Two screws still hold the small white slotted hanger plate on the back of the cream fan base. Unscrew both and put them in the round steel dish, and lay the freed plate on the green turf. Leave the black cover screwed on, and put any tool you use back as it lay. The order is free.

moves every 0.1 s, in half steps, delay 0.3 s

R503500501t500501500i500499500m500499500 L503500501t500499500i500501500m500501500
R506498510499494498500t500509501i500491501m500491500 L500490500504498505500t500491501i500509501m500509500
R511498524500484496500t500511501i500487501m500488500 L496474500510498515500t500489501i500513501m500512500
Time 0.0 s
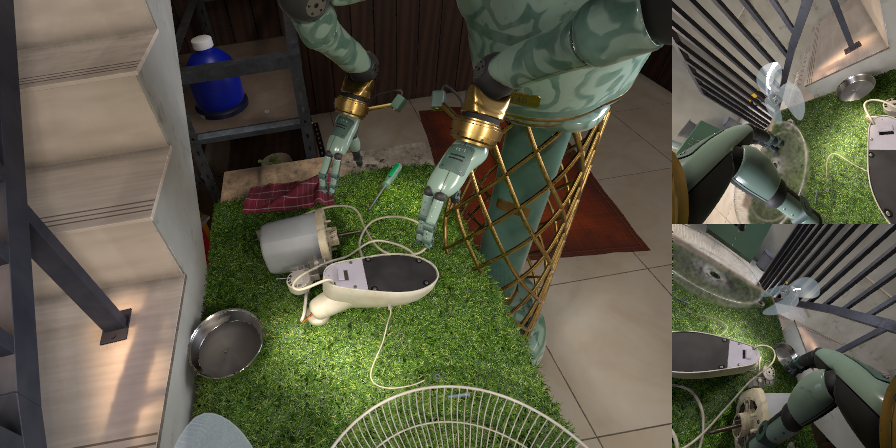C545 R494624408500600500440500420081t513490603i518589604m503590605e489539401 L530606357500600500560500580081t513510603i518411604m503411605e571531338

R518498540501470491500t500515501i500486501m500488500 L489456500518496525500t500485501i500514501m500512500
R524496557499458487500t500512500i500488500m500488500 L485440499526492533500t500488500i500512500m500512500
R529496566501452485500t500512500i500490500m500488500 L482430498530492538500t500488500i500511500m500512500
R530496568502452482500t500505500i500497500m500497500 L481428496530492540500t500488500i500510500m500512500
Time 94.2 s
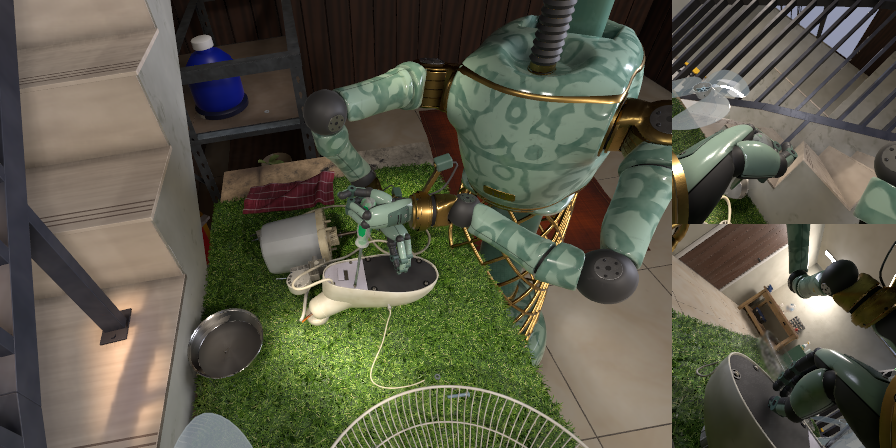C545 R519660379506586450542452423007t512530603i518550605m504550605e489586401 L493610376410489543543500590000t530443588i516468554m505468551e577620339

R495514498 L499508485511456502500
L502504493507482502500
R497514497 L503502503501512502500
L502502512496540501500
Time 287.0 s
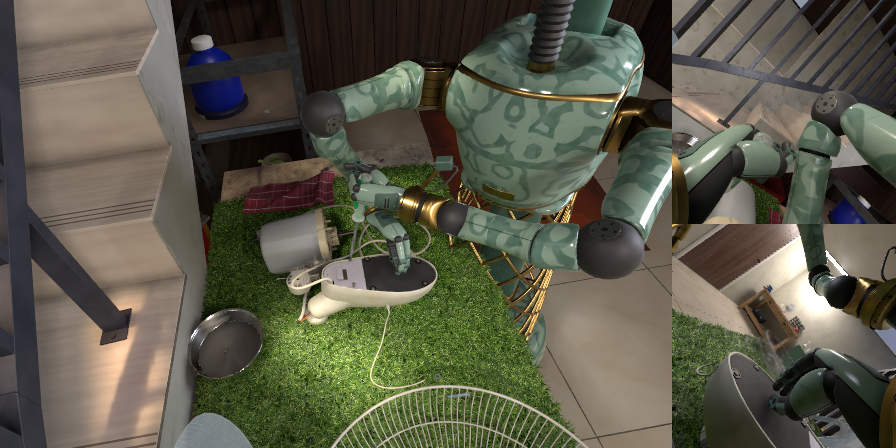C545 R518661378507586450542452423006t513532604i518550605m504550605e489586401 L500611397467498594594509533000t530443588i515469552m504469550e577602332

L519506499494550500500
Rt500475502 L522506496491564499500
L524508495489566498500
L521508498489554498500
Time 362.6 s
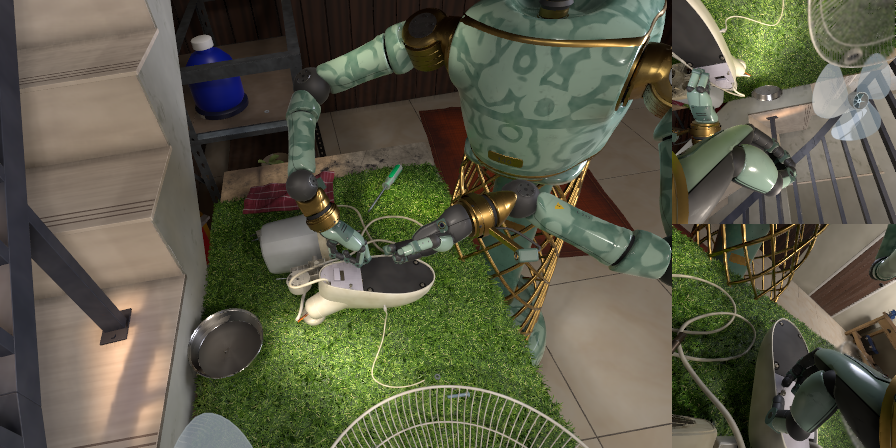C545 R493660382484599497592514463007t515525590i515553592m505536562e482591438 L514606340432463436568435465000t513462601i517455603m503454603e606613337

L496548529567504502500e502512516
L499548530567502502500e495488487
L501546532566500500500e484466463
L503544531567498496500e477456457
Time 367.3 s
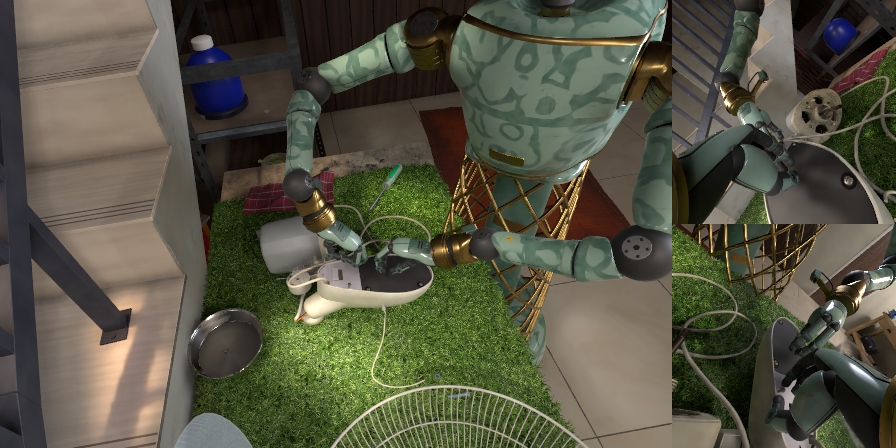C545 R491660382484599497592514463007t515525590i515553592m505536562e482591437 L514660378456589508586545475006t513468604i517450605m503450605e591608337

R500500500 Lt499523503
Lt499523502
L501512497
R502500499
L501512497
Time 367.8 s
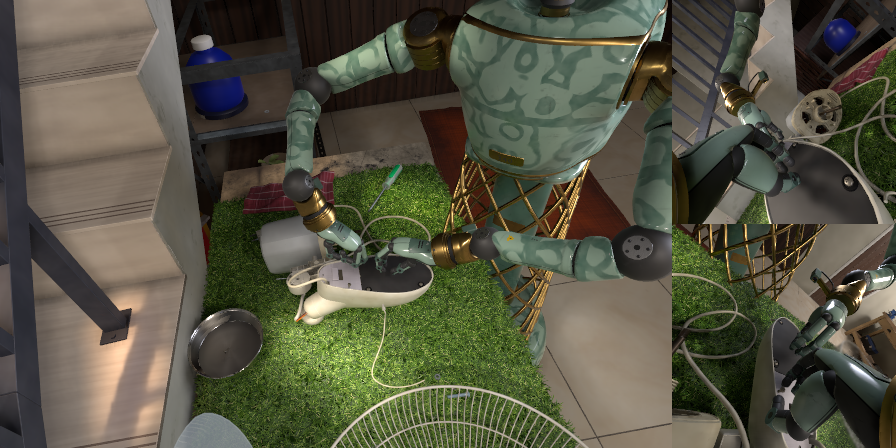C545 R491660382484599497592514463007t515525590i515553592m505536562e482591437 L514660378456589508586545475009t513471605i517450605m503450605e591608337

L502510499
Lt499519502
hold
Lt499516501
Lt499515501
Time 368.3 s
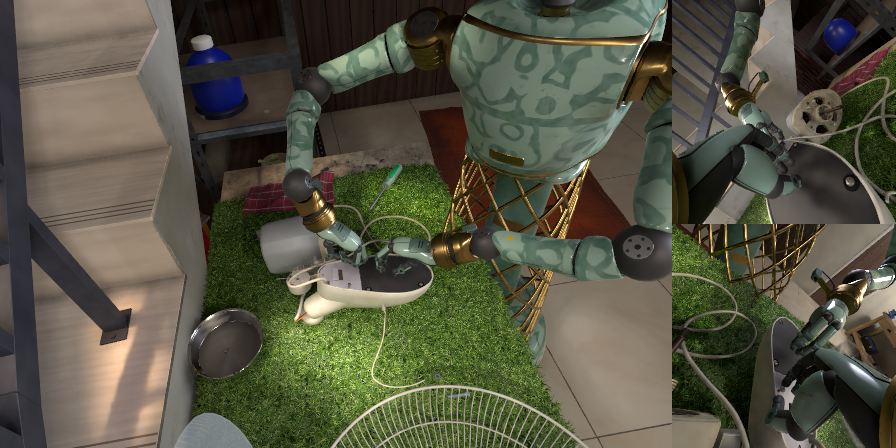C545 R491660382484599497592514463007t515525590i515553592m505536562e482591437 L514660378456589507586545475012t513474605i517450605m503450605e591607336

Lt499514501
L501510497t499513502
hold
Lt499512502
Rt500503500i500497500 L502510499t499511501
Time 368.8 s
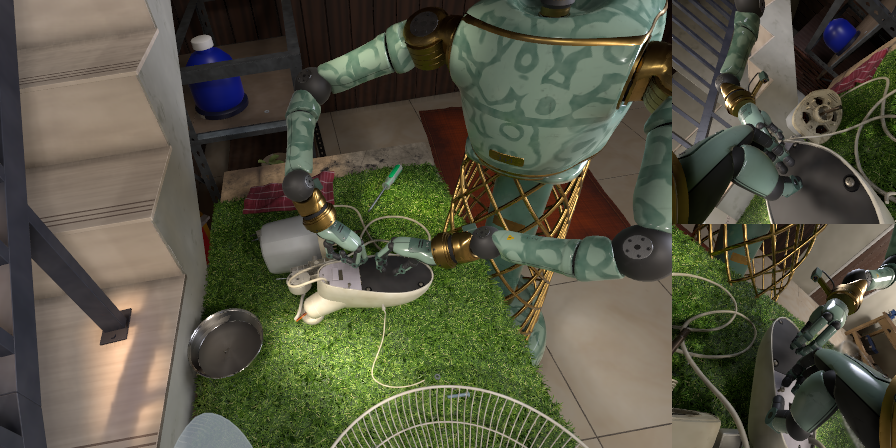C545 R491660382484599497592514463007t515525590i515553592m505536562e482591437 L514660378456589508586545475013t513475605i517450605m503450605e591607336

R502500499t500505500i501495500 Lt499510501
Rt500504500 Lt499509501
Rt500503500i501495500
Rt500502500i499500500 L502510499t499508502
Rt500502500i500501499 Lt499508502
Rt500503500i500501499 L500512500t499507502
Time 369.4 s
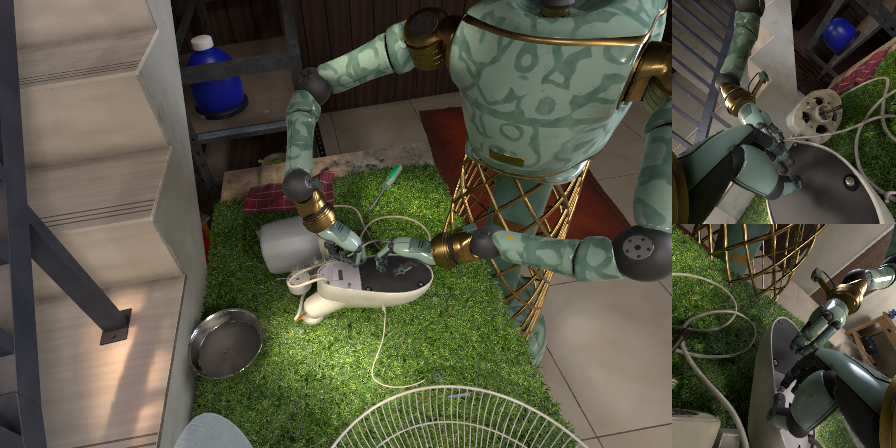C545 R491660382484599497592514463001t515529590i515549592m505536562e482591437 L514660377456589507586544475012t513474605i517450605m503450605e591607336

Rt500504500
Lt499507501
R502502499t500499500 L497510499
Rt500501498i500497499m500500499
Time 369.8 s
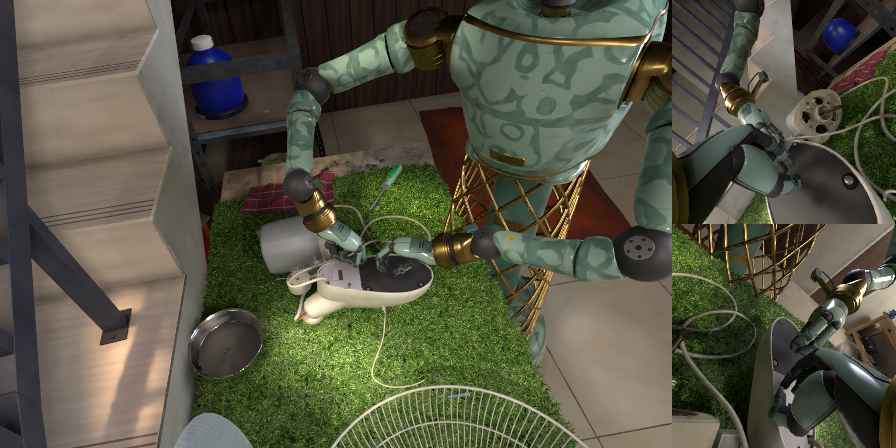C545 R491660382484599497592514463000t515532590i515550591m505536562e482591437 L514660377456589507586545475010t513472605i517450605m503450605e591608336

Rt500502498m500500497
Ri500497499
Rt500503499m500500497 Lt499506501
Rm500500497
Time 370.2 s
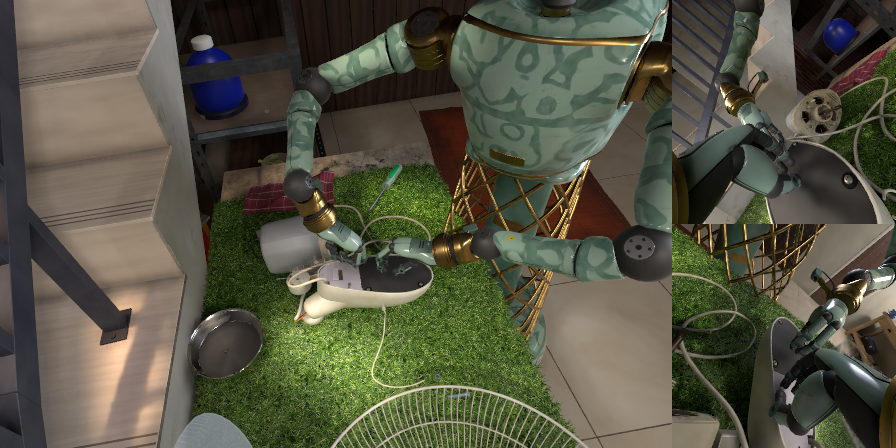C545 R491660382484599497592514463000t515532590i515549591m505536562e482591437 L514660377456590508586544474010t513473605i517450605m503450605e591607336

hold
Rt501502500i500499500m500500497 Lt499505501
hold
Rm500500499
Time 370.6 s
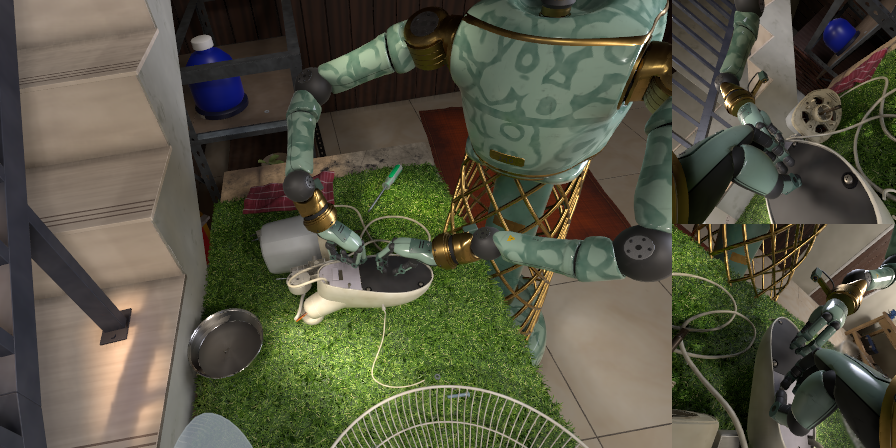C545 R491660381484599497592514463000t514532590i515548591m505537558e482591437 L514660377456590508586544474010t513472604i517450605m503450605e591607336

Rt500502499m500500501
Lt498504501
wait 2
R500500500
hold
R498500501 Lt499503502
hold
L498510501
hold
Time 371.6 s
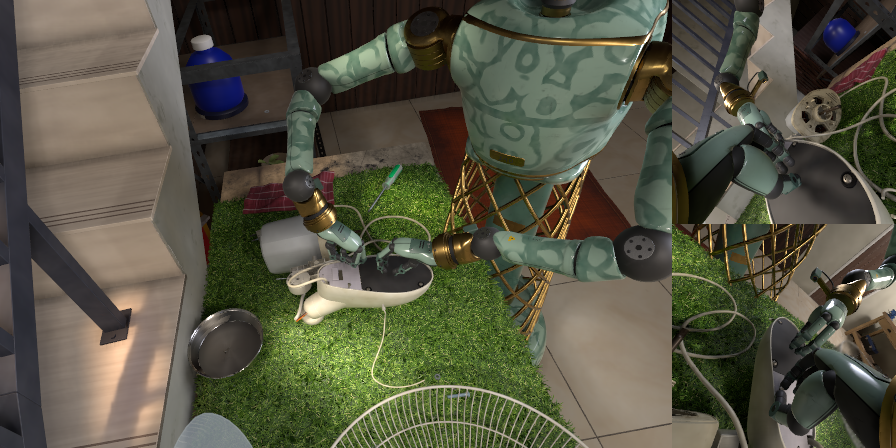C545 R491660381484599497592514463000t515532590i515548591m505537557e482591437 L514660377456590508586544475009t513471604i517450605m503450605e591608336

Lt499505501
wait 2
Rt500501500i500499500 Lt499506500
Rt500499500i500501500
Rt500498500i500502500 Lt499507500
Rt500496500i500504500 Lt499507501
Rt500495500i499505500
Rt500494500m500500502
Rm500500504 L498510501
